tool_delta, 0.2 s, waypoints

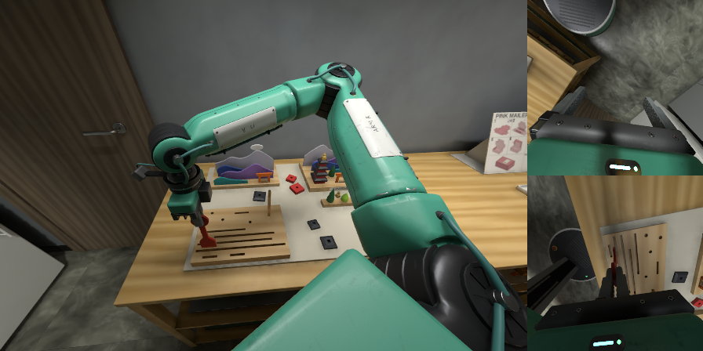R -161 368 275, 0 100 0, -9 0 100, 5. L -513 311 20, 0 100 0, -82 0 -57, 110. Base. Head -34 39. Camera 565, 0 63 78, 100 0 0

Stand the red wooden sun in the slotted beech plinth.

R501482518500500500495 L499500500500500500500 B500500500
